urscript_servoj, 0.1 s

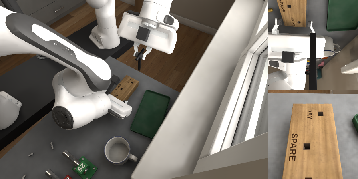R joints 26 19 12 131 85 36 44, 458 28 48, -10 72 -69, 99 14 0, 80. L joints -30 -25 45 145 74 57 -108, 491 140 240, 16 -67 -72, 97 23 0, 9. Camera 725 -170 619, -34 42 -84, 76 65 1
servoj([0.4570, 0.3343, 0.2118, 2.2841, 1.4769, 0.6241, 0.7683]) # right
rq_move(0) # right
servoj([-0.5233, -0.4283, 0.7858, 2.5235, 1.2935, 0.9953, -1.8766]) # left
rq_move(225) # left

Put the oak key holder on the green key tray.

servoj([0.4653, 0.3882, 0.2219, 2.2563, 1.5197, 0.6028, 0.7242]) # right
servoj([-0.5231, -0.4288, 0.7853, 2.5233, 1.2933, 0.9964, -1.8765]) # left
rq_move(255) # left
